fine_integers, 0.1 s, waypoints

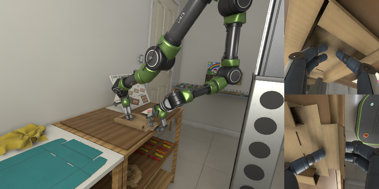R 374 -16 789, 23 1 -97, -97 -4 -23, 25, tips 0 -20 128, 12 22 131, -12 22 131. L 549 -10 814, -27 -14 -95, 52 -85 -2, 16, tips 0 17 145, 12 -16 146, -12 -16 146. Base. Camera -34 796 1195, 52 -83 -22, -84 -54 6
37428,-1647,78874,-21363,20602,-2358,2475,0,-1992,12762,1152,2185,13098,-1151,2200,13090,54941,-1046,81392,29341,8283,-4610,1620,0,1745,14502,1152,-1606,14643,-1152,-1564,14644,0,0,0

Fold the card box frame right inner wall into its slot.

37495,-1663,79378,-23217,22443,1305,1631,0,-1492,12577,1152,1538,12832,-1152,1552,12820,54656,-958,80216,29241,8094,-4698,1605,0,1697,14523,1151,-1618,14906,-1152,-1475,14726,-22,20,0
